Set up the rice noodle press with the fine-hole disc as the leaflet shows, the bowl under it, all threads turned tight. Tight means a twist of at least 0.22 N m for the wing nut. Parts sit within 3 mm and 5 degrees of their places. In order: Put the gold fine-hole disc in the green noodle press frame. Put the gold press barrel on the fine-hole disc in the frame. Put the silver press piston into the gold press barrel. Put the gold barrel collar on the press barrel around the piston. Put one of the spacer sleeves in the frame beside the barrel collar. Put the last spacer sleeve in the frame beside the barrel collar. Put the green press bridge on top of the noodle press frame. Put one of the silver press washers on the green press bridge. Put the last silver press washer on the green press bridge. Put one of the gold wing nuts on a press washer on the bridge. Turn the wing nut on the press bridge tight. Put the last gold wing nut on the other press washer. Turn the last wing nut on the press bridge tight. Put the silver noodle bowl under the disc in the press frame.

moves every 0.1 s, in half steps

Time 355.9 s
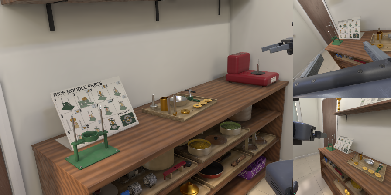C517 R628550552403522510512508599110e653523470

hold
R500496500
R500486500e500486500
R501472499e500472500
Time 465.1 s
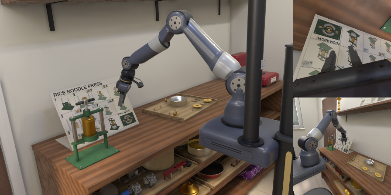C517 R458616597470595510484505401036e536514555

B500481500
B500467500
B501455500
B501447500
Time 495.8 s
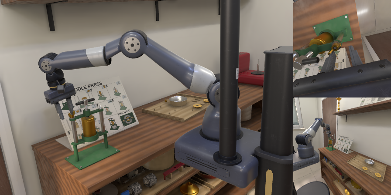C517 R412600517511599511428515432037e488527502

R536498465
R532496461
R512496464
R490498473
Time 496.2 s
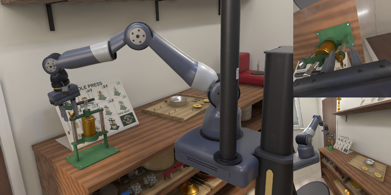C517 R417599510511599511428516432038e492521499

R478500474
R474500478
R470498499
R469498523
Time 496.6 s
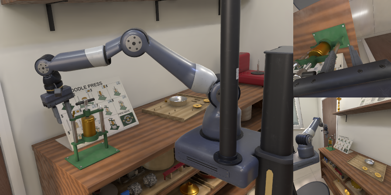C517 R411600506511599511428516432037e488528497

R471498536
R475498540
R495500537
R515500531
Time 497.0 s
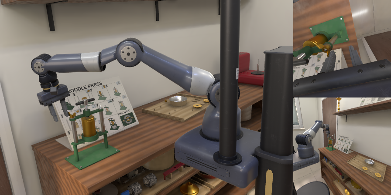C517 R406600513512599511428516432037e484535501

R527496526
R533496521
R535496501
R536498482
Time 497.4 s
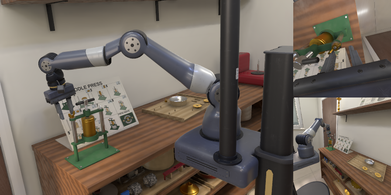C517 R412600517511599511428515432037e488527502

R524498481
R513498490
hold
hold
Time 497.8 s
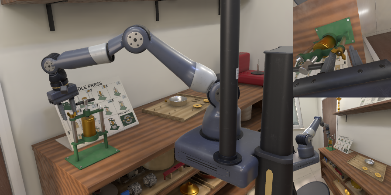C517 R415600515511599511428516432038e490524501

R509494503503500497478
R513490507504504496500
R509492505506526500500
R503494500507548504500
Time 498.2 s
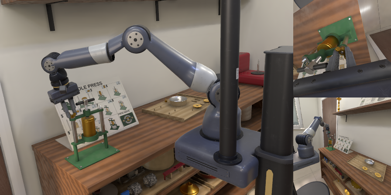C517 R416599516514598513420519442018e490524501

R503496497509558508500
R503496497509560508500
R503498497509560508500
R503498497509562508500
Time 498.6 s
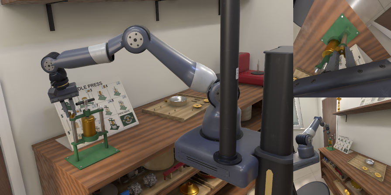C517 R416599516513598513403516482018e490524501

R504498496509562508500
R504498496507558507500
R504500496504538504507
hold
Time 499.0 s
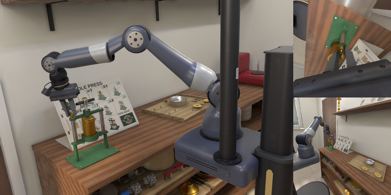C517 R416598516513598513402512513019e491524501

R503500494
hold
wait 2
R503500494503506500510
R503500494503506500504
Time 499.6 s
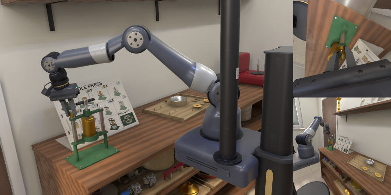C517 R416599516513598513402512514022e490524501

R503500494500504500500
hold
hold
hold
hold
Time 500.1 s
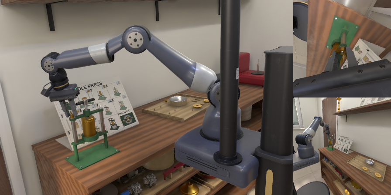C517 R416599516514598513402512516023e490524501

R497474497
R496446499501500501492
R499424518503500506500
R504418545504500507500
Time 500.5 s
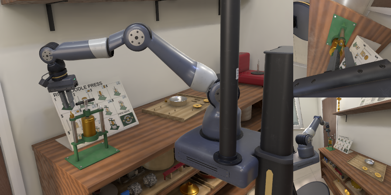C517 R415587518512598514402509516015e492522501

R513438585506500508500
R519466610507498510500
R525502618509498511500
R532530614510498513500
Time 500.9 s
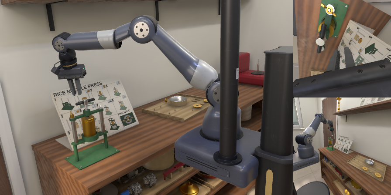C517 R419583541504598520401501515015e498516509

R540544611510498513500
R550548612510500513500
R556554606510500513500
R560560602510498513500
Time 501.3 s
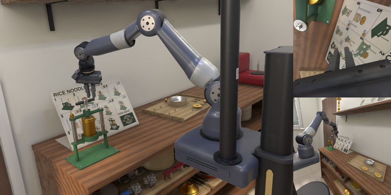C517 R430595565495596527401491514015e505511518

R563566591510498513500
R565572582509498511500
R561566567507498510500
R552554553506500508500
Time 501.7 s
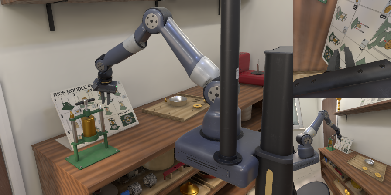C517 R442610582487594532402483512015e511510526

R530530529
R511508508
hold
hold
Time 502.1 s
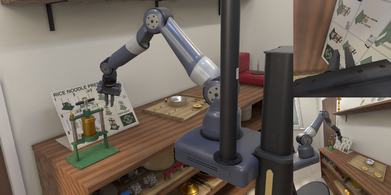C517 R445613584486593533402481512015e512510528

R503498500
B500493500
B500482500
B500469500
B500458500
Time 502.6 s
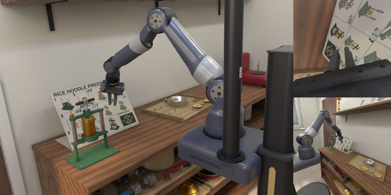C517 R450613589487593533402482512015e517510533

B500449501
B500442501
B500438500
B500437500
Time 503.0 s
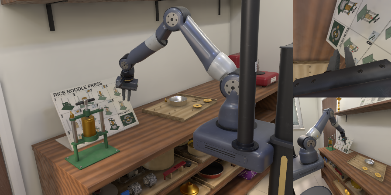C517 R468612606486593533402482512015e535510550

B500439500
B500443501
B500451500
B500461500
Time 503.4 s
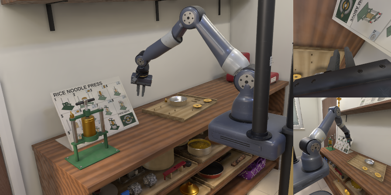C517 R486612623486594533402481512015e553510566

B500472500
B500485500
hold
hold
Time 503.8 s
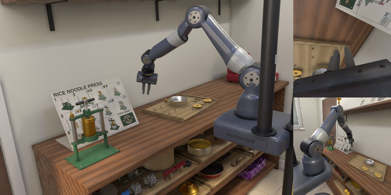C517 R492613628486594533402481512015e558510572

hold
hold
hold
R520496536499500499500
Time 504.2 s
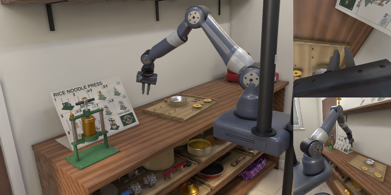C517 R492612628486594533402482512015e558510572

R538496576497500497500
R551498599494498494500
R554498608496498493500
R556498609496498493500
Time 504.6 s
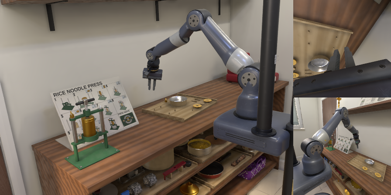C517 R502612650490595529402486512015e561514582

R557500611494498492500
R556500609494500492500
R556504609494500492500
R554520605496498493500
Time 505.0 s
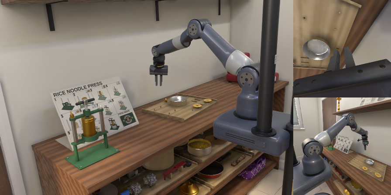C517 R514613675496597524401493511015e564525597

R551538599496498493500
R544556584496498493500
R535568567497500494500
R526568548499500496500
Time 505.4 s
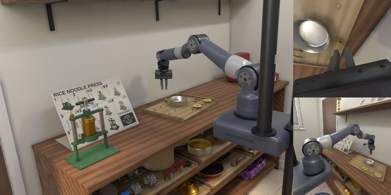C517 R522626692501598520401498510015e566545610

R516554529500500497500
R507530513
R503510503501500499500
hold
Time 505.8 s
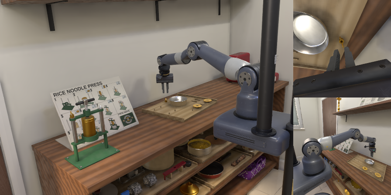C517 R524632695502598520401500510015e566554613

R501498499
R501502499
R501526501
R501552504
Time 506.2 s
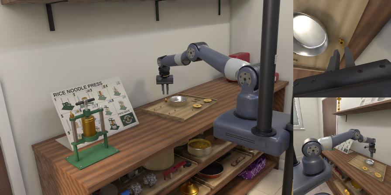C517 R524636695502598520401500510015e565555614

R501556504
R503542503
R501528501
R501516501
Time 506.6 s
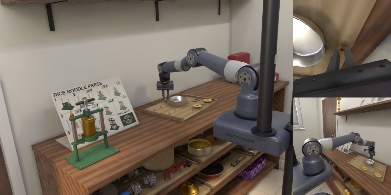C517 R524645696502598520401500510015e565563615

R501506499
hold
R501498499
hold
R501498499500500500485
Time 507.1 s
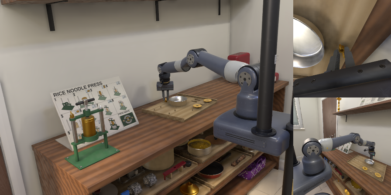C517 R524646696502598520401500510015e565564615

hold
hold
hold
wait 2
R501496499
